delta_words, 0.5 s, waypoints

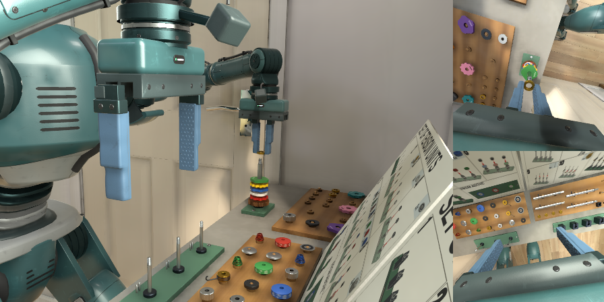R -65 91 370, 0 100 0, -41 0 -91, 110. L 90 169 929, -1 100 1, -91 -1 41, 19. Base. Camera 326, 0 19 98, 100 -2 0

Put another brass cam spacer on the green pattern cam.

R right 0 L left 2 down 6 near 2 tipaway 0 close 11 B499500500
